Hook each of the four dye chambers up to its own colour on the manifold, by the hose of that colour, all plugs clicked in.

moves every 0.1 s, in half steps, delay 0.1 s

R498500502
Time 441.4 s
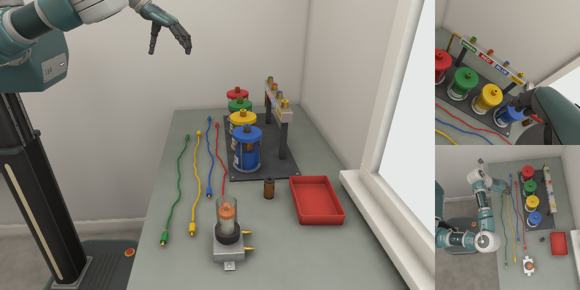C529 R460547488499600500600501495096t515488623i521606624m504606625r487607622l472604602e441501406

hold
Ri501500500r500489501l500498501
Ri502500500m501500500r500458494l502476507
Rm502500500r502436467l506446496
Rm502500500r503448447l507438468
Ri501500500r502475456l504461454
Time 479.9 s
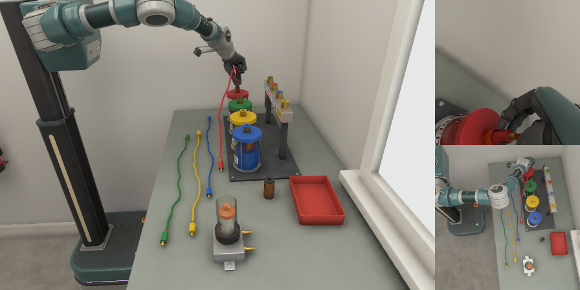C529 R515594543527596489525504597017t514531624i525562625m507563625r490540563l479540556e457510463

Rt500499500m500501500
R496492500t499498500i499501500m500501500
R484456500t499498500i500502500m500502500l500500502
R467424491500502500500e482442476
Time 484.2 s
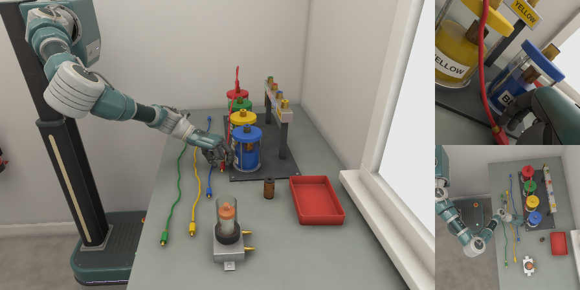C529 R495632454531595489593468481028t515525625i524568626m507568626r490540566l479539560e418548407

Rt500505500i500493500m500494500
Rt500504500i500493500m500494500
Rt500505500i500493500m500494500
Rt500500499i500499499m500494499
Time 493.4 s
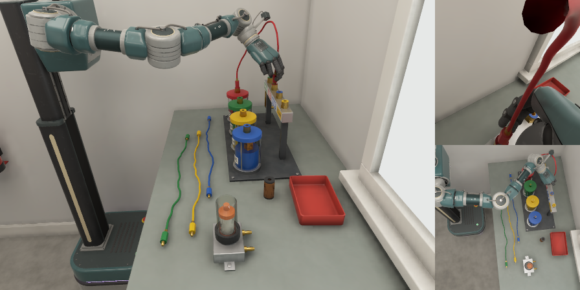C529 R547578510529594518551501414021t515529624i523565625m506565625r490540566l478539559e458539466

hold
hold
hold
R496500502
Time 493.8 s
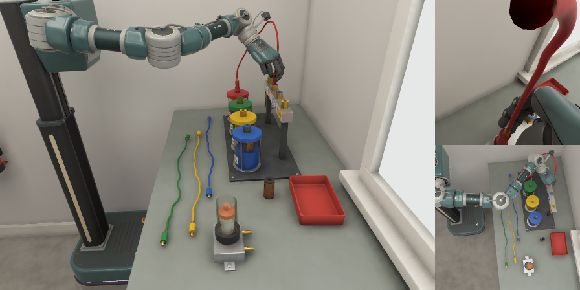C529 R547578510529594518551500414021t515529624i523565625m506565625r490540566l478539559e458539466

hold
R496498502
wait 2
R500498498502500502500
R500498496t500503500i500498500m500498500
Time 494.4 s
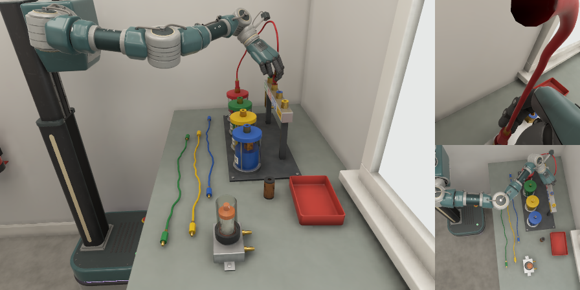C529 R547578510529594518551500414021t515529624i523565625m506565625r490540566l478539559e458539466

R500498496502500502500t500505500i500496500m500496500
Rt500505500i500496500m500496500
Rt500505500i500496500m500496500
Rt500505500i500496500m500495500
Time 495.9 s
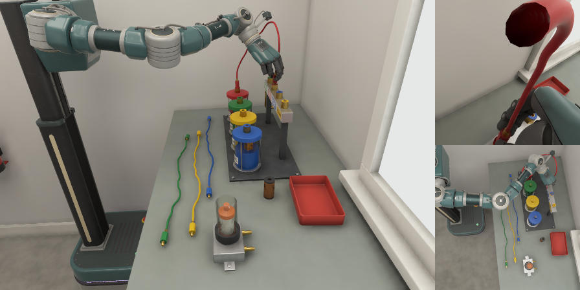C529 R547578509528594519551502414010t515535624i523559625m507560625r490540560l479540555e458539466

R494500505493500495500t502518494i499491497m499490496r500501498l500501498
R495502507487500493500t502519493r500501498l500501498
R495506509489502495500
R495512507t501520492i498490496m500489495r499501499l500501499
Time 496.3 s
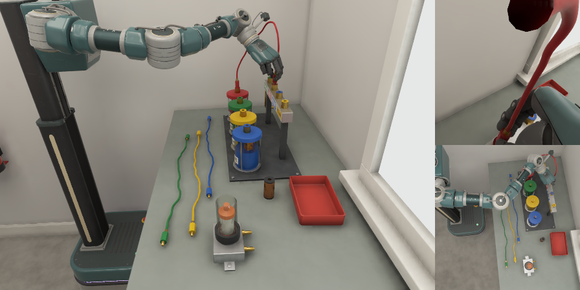C529 R547578509531594515551497414009t515536624i524559625m506560625r490541558l479541552e458539466

R496518504500500500500t502522492i498489496m500488495r499501499
R496522504t502523491i497488496m499487494
R497528506r500502499
R495532507
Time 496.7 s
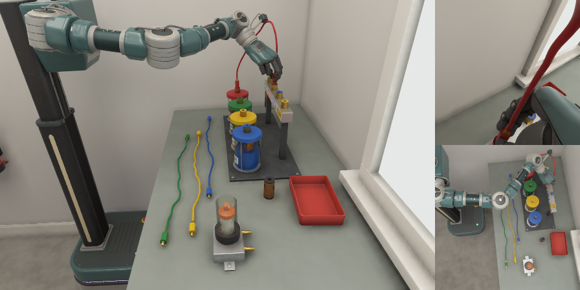C529 R547578510533593513551494414008t516536624i524559625m507560625r490542556l478542551e458540467

R495538507t502523490i498488495
R495542507
hold
hold
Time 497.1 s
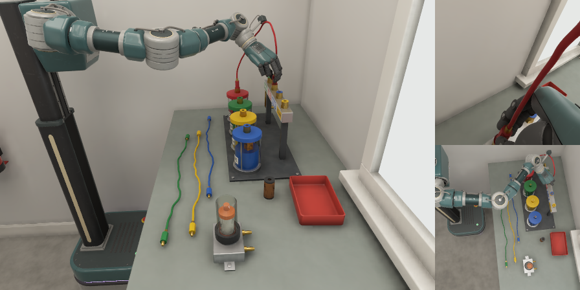C529 R546580510534593513551494414007t517539623i524560626m505561625r490543556l478542551e458541467

hold
R496530504
hold
R496526504
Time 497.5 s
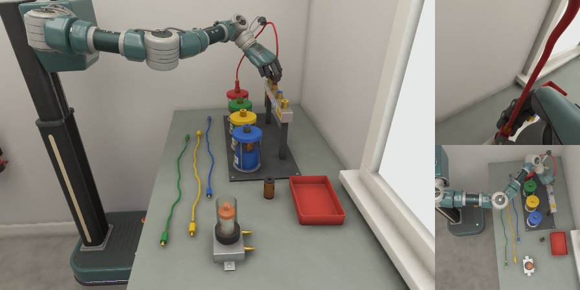C529 R546580510534593513551494414007t518539623i525561626m505562625r490543556l478542551e458541467

R496510504
R498494502
R498492502
R496494502
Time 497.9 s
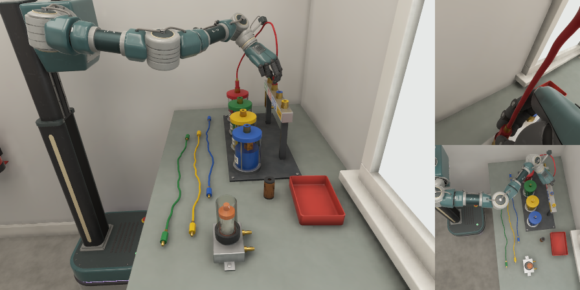C529 R546580510532594513551494414007t517539623i525561626m505562626r490543556l478542551e458541467

R494498503
R496502502t501515494i498491497m501490496
Rt500504499i499497499m500497499
Rt500499500i500501500m500501500
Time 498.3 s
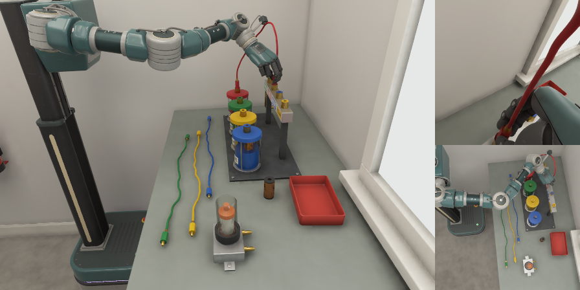C529 R547580510532594513551495414007t517539623i524561626m505562626r490543556l478542551e458541467

Rt500499500i500501500m499501500
Rt500498500i500501500m500502500
Rt500498500i500502500m500503500
R496500502t499494500i499504499m500505499r500499502l500499501
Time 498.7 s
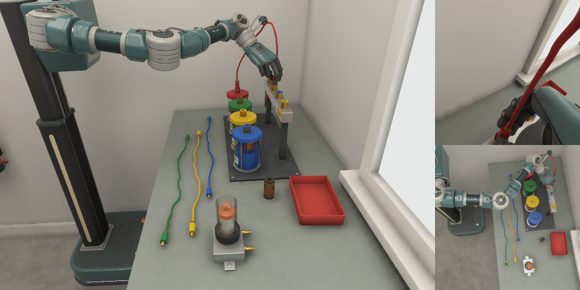C529 R546580510532594513551495414012t517537623i525563626m504563626r490543556l478542551e458541467

Rt499493500m501504499r500498503l501498503
Rt499494501i499502500m501501500r500498507l501497504
Rt499496501i500499500m502499500r500500504l501499505
R494488501t499495501i500502500m501501500r500499503
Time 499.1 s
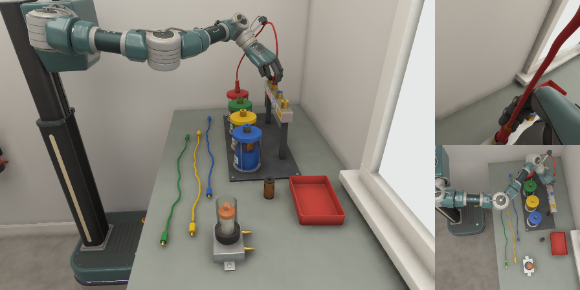C529 R546580510532594513551495414022t516530624i524567625m505567625r490541561l479539555e458541467

R479452494r500500502l500499503e500478480
R460422484498498500500m500502500l500500502e498464458
R434430466494490503500t500498500r500500502l500500502e489476431
R415458452490482505500r500500502e477490408
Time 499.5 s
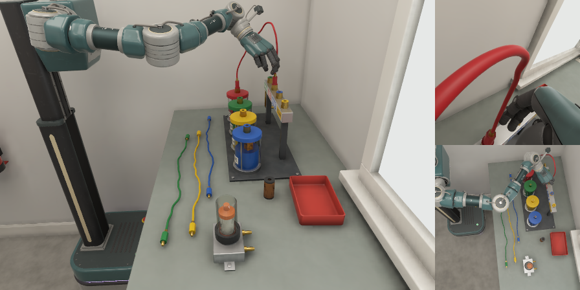C529 R541569508532594513552494415028t515526624i524569625m506568625r490541563l478539558e458537462

R406482445488478505500e468498403
R404494445486478505500e463502409
R402500447487478507500r500499501e457502414
R402500447487478507500e451494414
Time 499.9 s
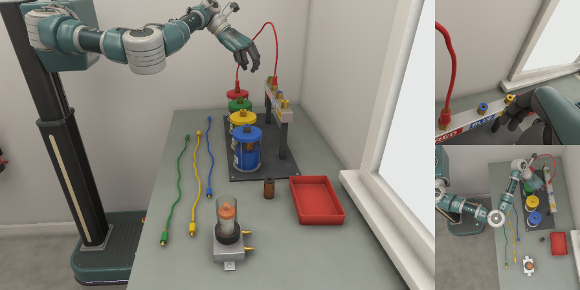C529 R521565495527596509565489425029t515525624i524569625m506569625r490541565l478539559e451535441

R402500447487478507500
R404500445487480507500
R408506441487480507500
R415514432487478507500
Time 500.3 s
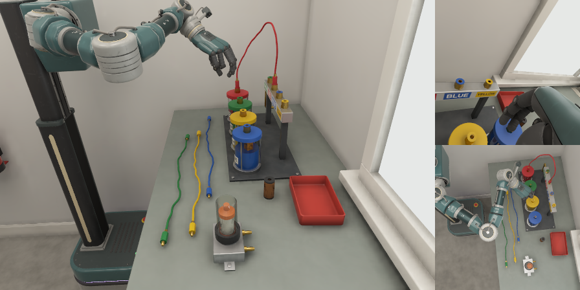C529 R500565483522598504576486437029t515525624i524569625m506569625r490540566l478539559e440534423

R432526422487478507500
R449536414486478505500e396492424
R471546410486478505500e393490432
R485552409486480505500e398492446
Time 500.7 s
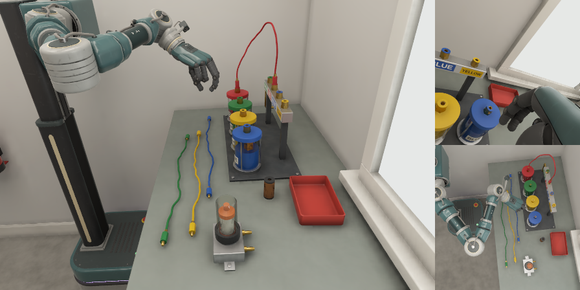C529 R487572464518598497586483453029t515525624i524569625m506569625r490540566l478539559e421534406

R493558410487480507500
R497560412488478505500
R498566418488478505500
R495576424486480505500
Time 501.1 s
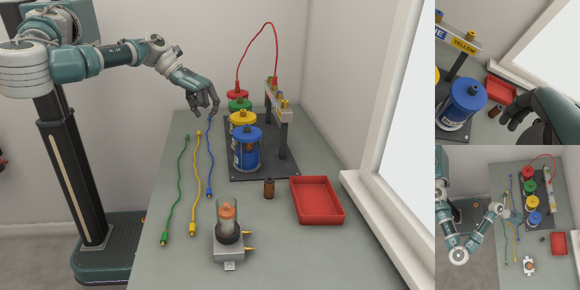C529 R486585444514599491594484469029t515525624i524569625m506569625r490540566l478539559e401532396

R498584436486480503500
R499592446488478503500
R498598456488478505500
R498600462488480505500
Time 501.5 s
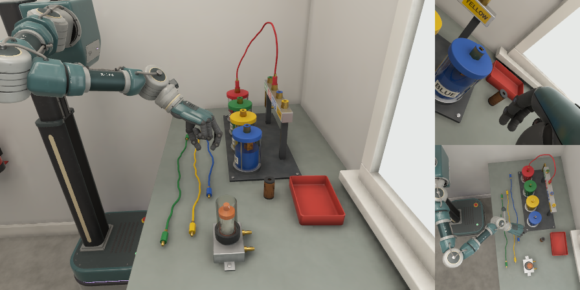C529 R485604430512598484598486486029t515525624i524569625m506569625r490540566l478539559e392533394

R499602466486480505500
R497592470488482503500
R496554484494488501500
R498516496498496500500
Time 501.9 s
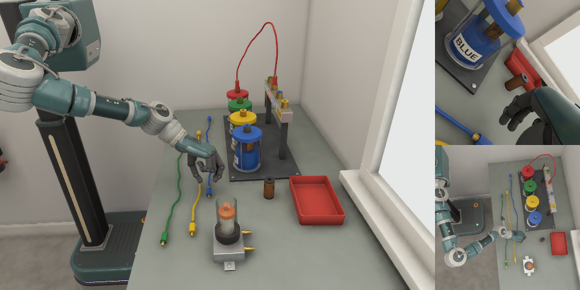C529 R485625422511597477599489501029t515525624i524569625m506569625r490540566l478539559e394538395

R498498502
hold
R498502502
R496522504e515504505
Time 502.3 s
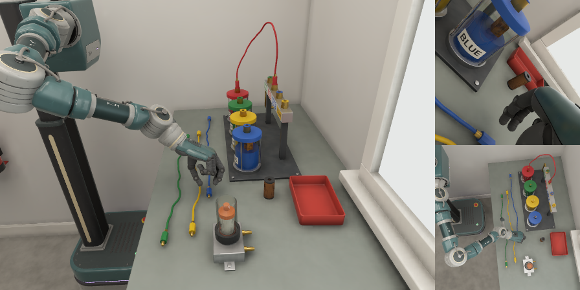C529 R485626422511597477599489502029t515525624i524569625m506569625r490540566l478539559e394538395

R497540508502500500500
R499540508
R496532502
R498516502
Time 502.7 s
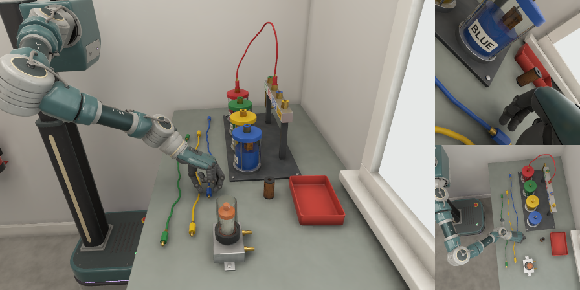C529 R485633423511597478599489502029t515524624i524569625m506569625r490540566l478539559e397540396

Rt501503500i500498500m500497500
R498510498t501504500i500496500m500495500
Rm500495500
Ri500496500m500495500
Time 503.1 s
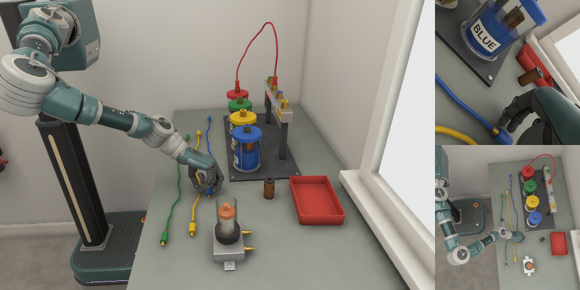C529 R485634423511597478599489502025t513526624i524566625m506565625r490540566l478539559e398541397

Rt502504500i500496500m500495500
Ri500496500m500495500
Rt502502500i500496500m500499500
Rt502500500i500496500m500501500
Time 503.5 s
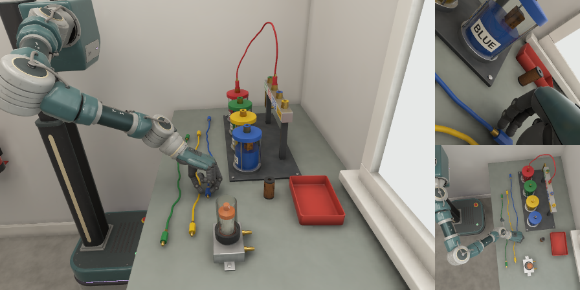C529 R484634423511597478599489502019t513527624i524562625m506560625r490540566l478539559e398541397

Ri500495500
Ri500495500
Ri500495500
Ri500495500
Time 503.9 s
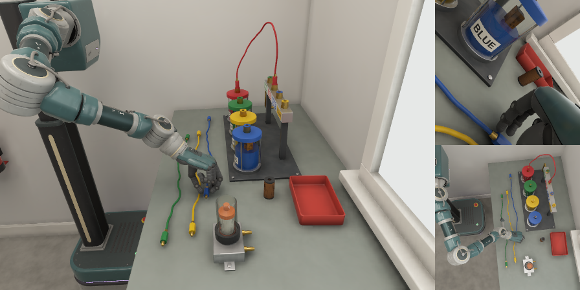C529 R485634423511597478599489502018t514526624i524556625m506561625r490540566l478539559e398541397

Ri500495500
Rt502507499i499497499m500497499
Rt503517496i498493497m500492497r500500498l500500498
Rt504527492i497489495m499488495r500500497l501500497
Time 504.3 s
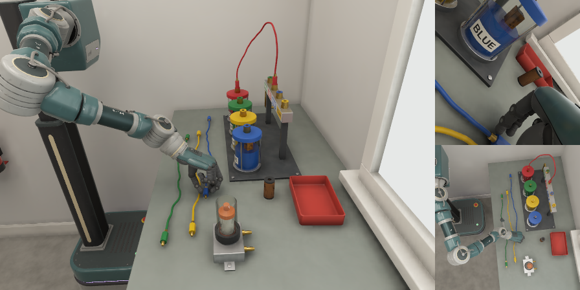C529 R485634423511597478599489502016t514526624i524553626m506560625r490540566l478539559e398541397

Rt504527491i497488494m499489495
Rt505524492r500500497l501501497
Rr500500497
Ri496487495l500500498
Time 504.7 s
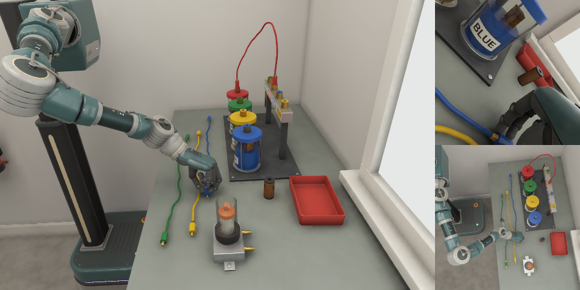C529 R485634423511597478599489502009t512531623i524554625m506555623r490540562l479540556e398541397

Rr500500497l500500498
R498498500504502500500
R498472496519512492500r500501497l500501498
R497442494535520485500
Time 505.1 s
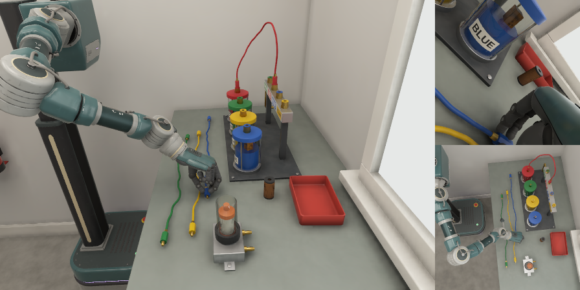C529 R485633423512597481599488500009t512532623i523555626m505555624r490540559l479540553e398541396

R494424497542524480500t504522492i498484493l500501498
R492422501544524480500r499501499
R494424501544522482500
R498426500544524482500i495487494r500501499l500501499
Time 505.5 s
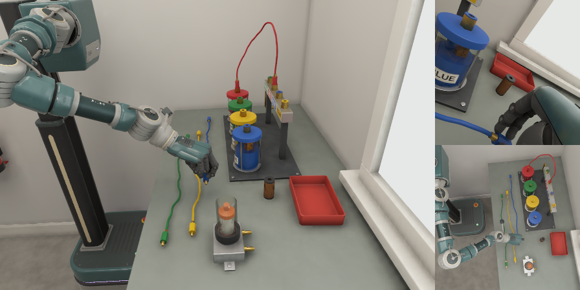C529 R485618423524597508595478477008t512532623i526554626m506555624r490541557l478541551e387534393

R500428504544524482500
R501428508542524482500
R503430510542524482500i496486494r499502499
R507432513544524480500t505519494i497488495m500494497
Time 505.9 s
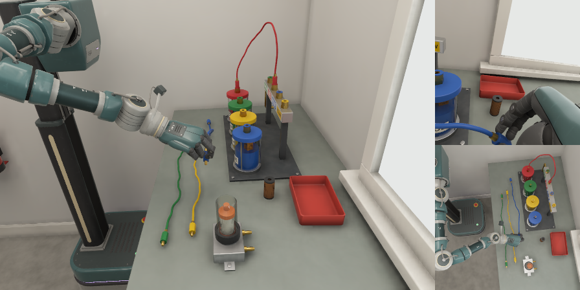C529 R485602425540586533585478452008t512532623i524554626m505555623r490542556l478542551e379527392

R516438519544524480500t505515496i498490496m500495498
R524444524544524482500t505517494i497488495m500494497
R539458530544524482500t505520493i497487495m500493497
R547474532542522482500t505523491i496486494m500492496
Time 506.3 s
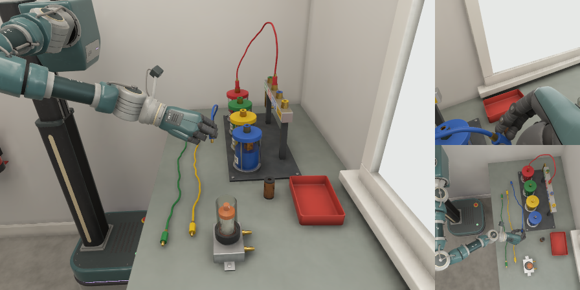C529 R491588429559565549572486432008t512531623i524554626m506555623r489543556l478542550e377525392

R538488522529516487500t505523492
R521496514517510492500t505515496i497490496m500495498
R513500511512506495500
R513500515510504495500
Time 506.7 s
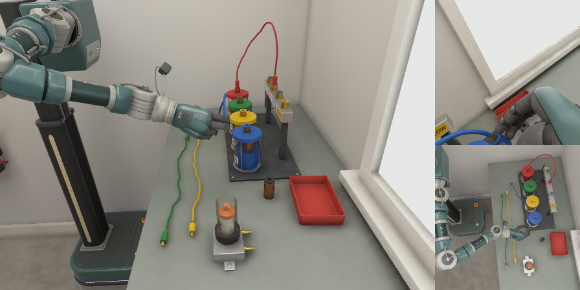C529 R499586434569550553563495423008t512532623i524554626m507555624r489543556l478542550e384530392

R513502511510506495500t505517495i497489496m499492497e503536506
R511504505512508495500i497487496e488556505
R510504503514508495500
R517502506517510492500
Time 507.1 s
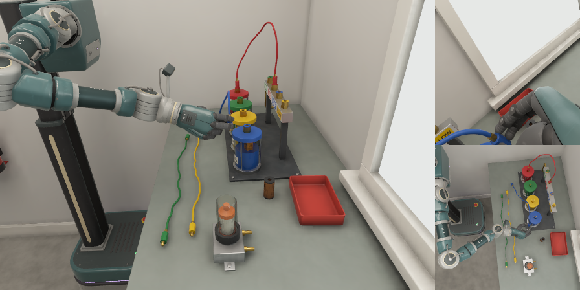C529 R502586436572544554560499420007t512532624i525553626m506555624r489543556l478542550e385536393

R536506517525514488500t505514496i497491496m500495497l500500501
R551506525533518485500t505508498i497494497m500498499r500499501l501499502
R534510519525514490500t502501500i499500500m500500501r500499503l501499503
Rt501501500i499499500r500498503l501499503
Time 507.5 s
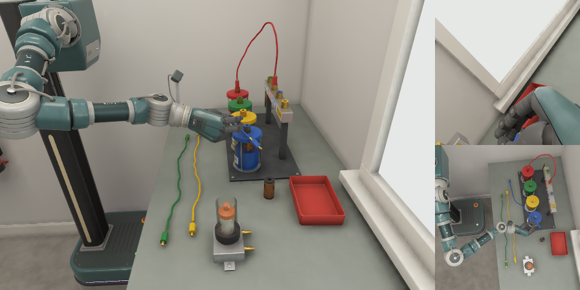C529 R510588439581527553552511415000t515540622i523548624m506551623r489543556l478542552e387554398

Rt500498502i501502501m500499502r500498509l501498508
hold
Rt501500502
Rt501502501
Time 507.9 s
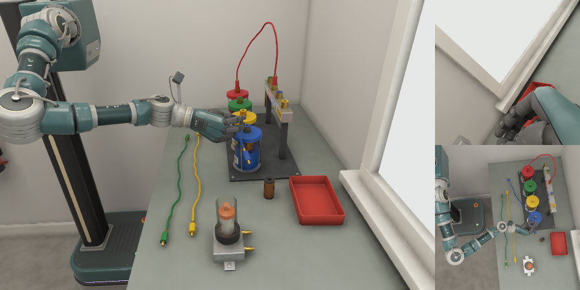C529 R511588439582525552551512415000t514538624i524550625m506551625r490540565l479539559e388558399

Rt500504500
Rt500505500
Rt501508497i499496498m500496498r500500499l500500499
Rt502517493i497491497m499491496r500500497l500500497
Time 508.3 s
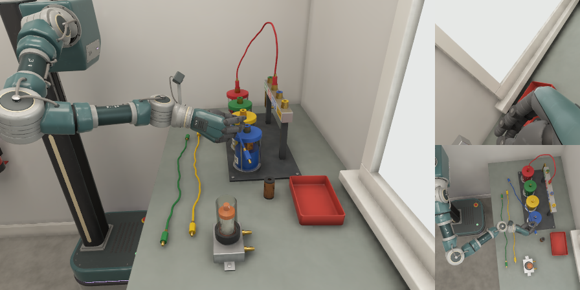C529 R511588439582525552551512415000t515541625i524551625m506551625r490541566l479539560e388558399

Rt502515494i498492497m499492496l501500497
Rt501505498i499497499m500497499r500500497
Rt500501500i499499500m500499500r500500497l501501497
Rl500500498
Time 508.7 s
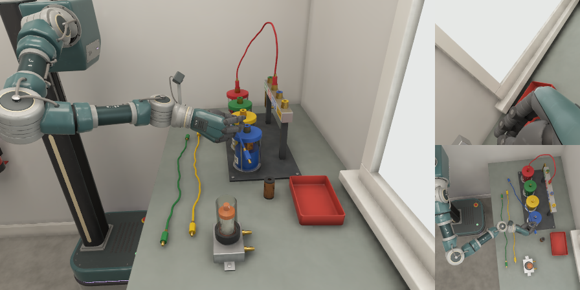C529 R511588439581525552551512415000t515542624i524549625m506549625r490540563l479539557e388558399

Rt500503499m500499499r500501497l500500498
Ri500498499l500501499
Rr500501499l500501499
R498498500496496500500i500499499
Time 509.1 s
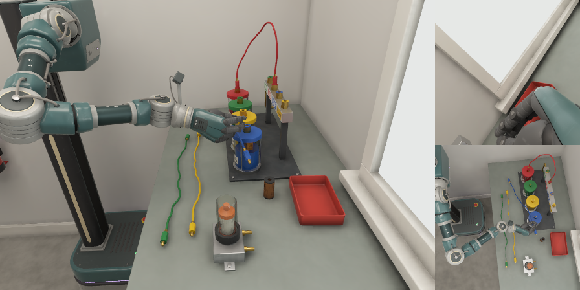C529 R511588439581525552551512415000t515541624i523550625m506550625r490541560l479540554e388558399

R502502496482484506500t500498500i500505500m500505500r500500502l500500501e497486494
R505506491467472509500t500488501i501513501m500514501l501498503e499476490
R505506491461466510500t500483501i500515501m501519501l500499503e505464487
R505506491461466512500i500516500m500515500r500500502
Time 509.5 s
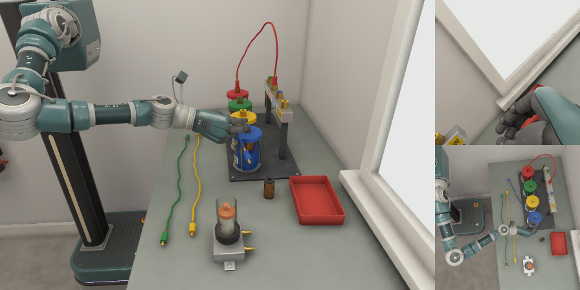C529 R511589438572538558563500422007t515535624i524557626m506558625r490541561l479539556e388555398

R505506491461466512500r500500502l500500502
R505506491461466510500r500500502
R503506492463468510500r500500502l501500502
R501506494467472509500r500500502
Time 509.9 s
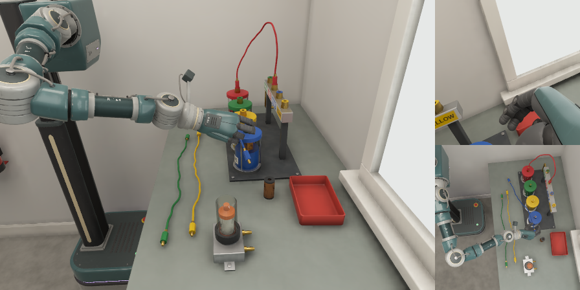C529 R512592436553560560581486443030t515524625i524570625m506569625r490541564l478539558e392545396

R502504496469474509500e526462499
R502506498471474509500r500499501
R502506498473474509500r500499501e528466503
R502504498471474507500
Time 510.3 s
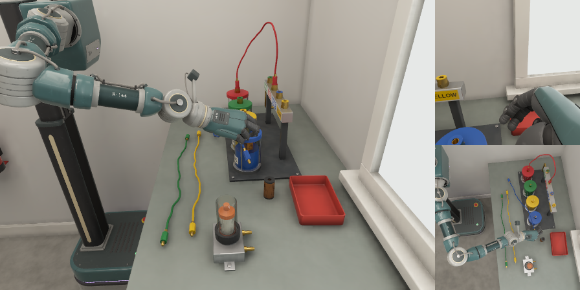C529 R513594434537576554591481464031t515524625i524570625m506569625r490541565l479539559e397536395

R500508502467472509500
R502508502465470509500
R502508502463468510500
R502508500461466510500
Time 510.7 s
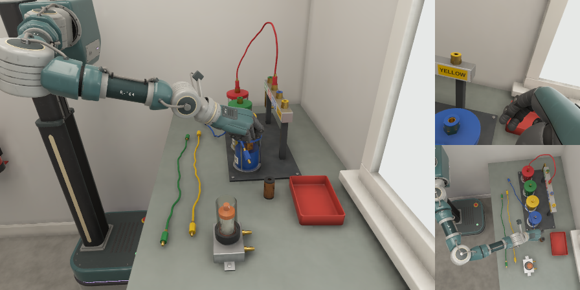C529 R514596432522589540598482488031t515524625i524570625m506569625r490540566l479539559e402532397

R502508500461464512500
R504508500461464512500
R504510500461466510500
R502510498465470509500
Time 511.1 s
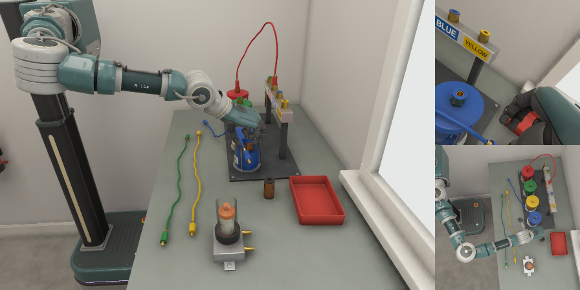C529 R514599430506599516598491519031t515524625i524570625m506569625r490540566l479539559e409532399

R500504500478482506500
hold
hold
hold
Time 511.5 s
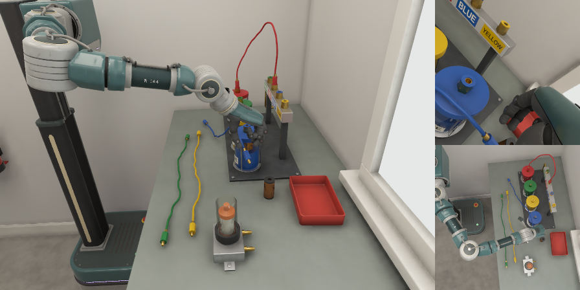C529 R515600429502600503595498531031t515524625i524570625m506569625r490540566l479539559e413531401

R496522504502502500500
R494544505504502502500
R496546504
R498530504
